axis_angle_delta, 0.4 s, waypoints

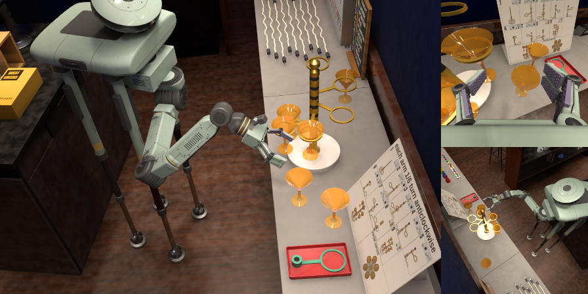R 775 -209 1066, 88 4 -48, 5 -100 1, 104. Base. Camera 1136 -1261 2209, -36 62 -70, 91 39 -12

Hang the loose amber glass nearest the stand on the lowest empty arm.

position: 4.5 -3.3 -2.7; rotation: 0.07 0.25 0.97 4.6
base: 0.0 0.0 0.0
